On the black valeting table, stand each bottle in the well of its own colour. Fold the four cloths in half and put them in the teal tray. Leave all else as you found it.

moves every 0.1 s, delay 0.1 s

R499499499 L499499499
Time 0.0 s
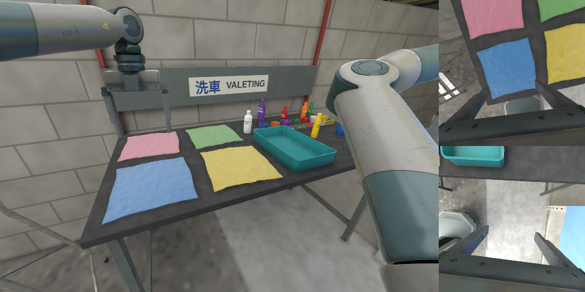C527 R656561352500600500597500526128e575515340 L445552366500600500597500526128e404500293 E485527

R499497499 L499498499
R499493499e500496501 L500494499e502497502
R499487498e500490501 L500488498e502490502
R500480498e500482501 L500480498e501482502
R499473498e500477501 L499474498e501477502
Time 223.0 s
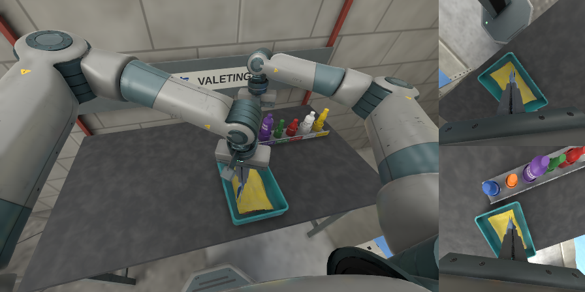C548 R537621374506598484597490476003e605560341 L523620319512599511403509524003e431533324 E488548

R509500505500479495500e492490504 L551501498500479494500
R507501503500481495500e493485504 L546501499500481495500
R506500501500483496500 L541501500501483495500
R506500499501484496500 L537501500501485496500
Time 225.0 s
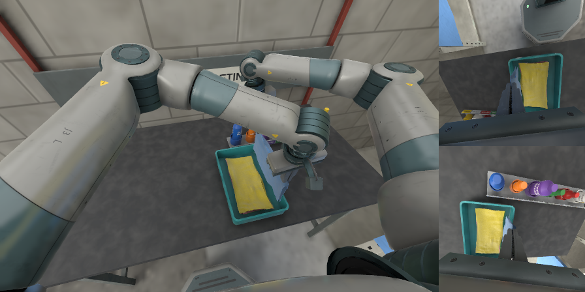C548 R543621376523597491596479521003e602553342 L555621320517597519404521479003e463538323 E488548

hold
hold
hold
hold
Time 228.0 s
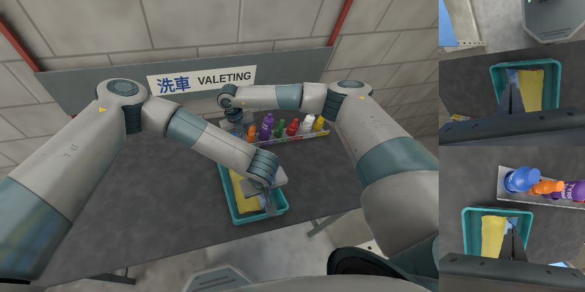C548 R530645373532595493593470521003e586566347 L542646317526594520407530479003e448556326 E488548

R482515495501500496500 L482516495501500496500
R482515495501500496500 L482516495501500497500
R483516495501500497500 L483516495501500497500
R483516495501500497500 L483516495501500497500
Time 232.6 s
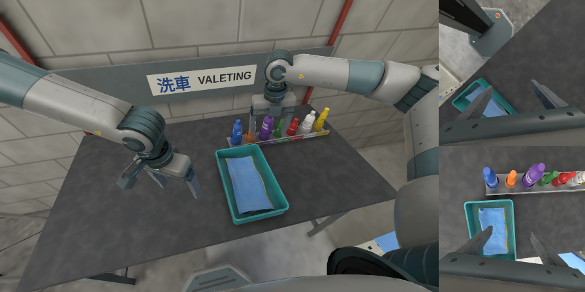C548 R551616365509600501600491501107e623550331 L469621310509599505407507535107e386519304 E488548

R549484492504503504507 L450490503498516505507
R544486493503502504500 L455491503499514505500
R537487493503502503504 L462492503499512504504e476496477
R531489494503502502500 L468493502499510504500
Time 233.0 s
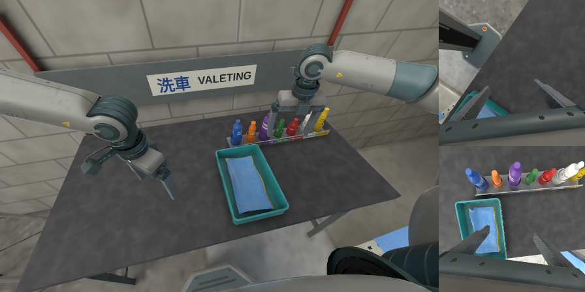C548 R565612363504600505600496498123e638549317 L455618312504600502413503550123e374518294 E488548

R524491495 L475495501499508503500
R517494497502501501500 L482496500
R511495498 L488497500500503502500
L493498500
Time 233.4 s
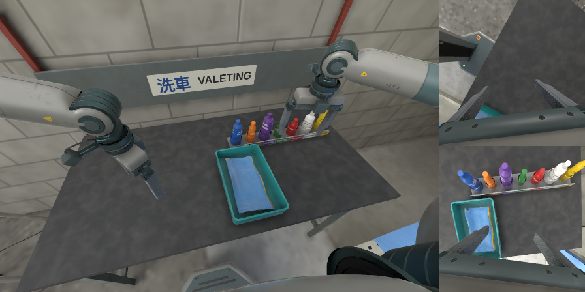C548 R576608362501600509600499496127e645549309 L444616313501600500420501560127e369517288 E488548

R502498498
hold
hold
hold
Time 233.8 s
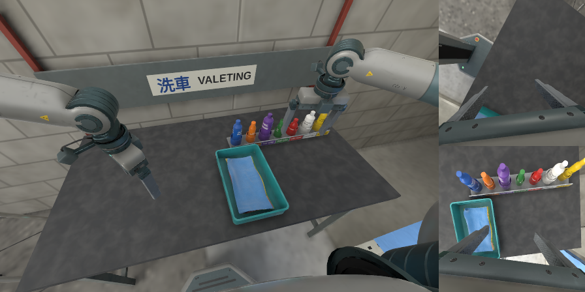C548 R577608362501600509600499496127e646549307 L443615313500600500421500561127e368516288 E488548

hold
hold
hold
hold
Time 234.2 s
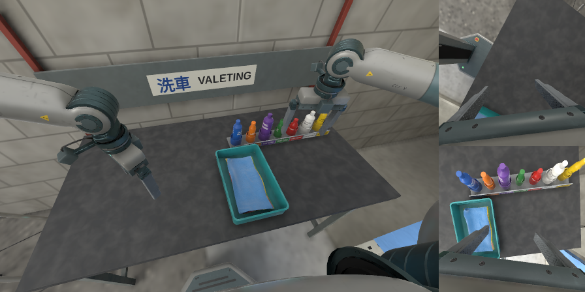C548 R578608362501600509600499496127e647549307 L443615313499600500421499561127e368516288 E488548

hold
hold
hold
hold
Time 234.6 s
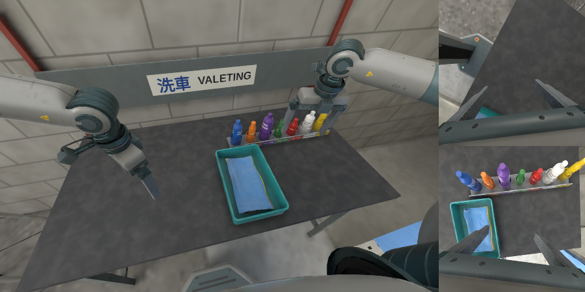C548 R578608362501600509600499496127e647549307 L443615313499600500421499561127e368516288 E488548

done
